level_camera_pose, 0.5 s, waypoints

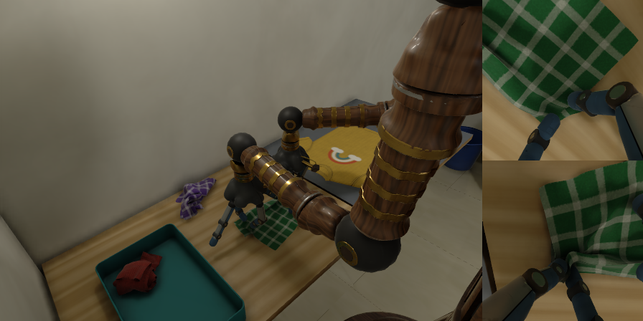R 122 753 898, 0 100 0, -100 0 7, 0, tips 0 -5 181, 115 0 177, 2 11 184, -115 0 177. L -34 741 731, 0 100 0, 68 0 -73, 21, tips 0 22 176, 141 0 162, 0 -19 175, -145 0 159. Base. Camera 778, -4 57 82, 100 8 0
R530688474500600500400500507000t500500500i500500500m500500500r500500500 L492685433500600500568500427021t500500500i500500500m500500500r500500500 B500500500

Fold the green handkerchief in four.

R530688474500600500400500507001t500537474m498446456 L491685434500600500570500429032t500504503i505500496m500493504r499500499
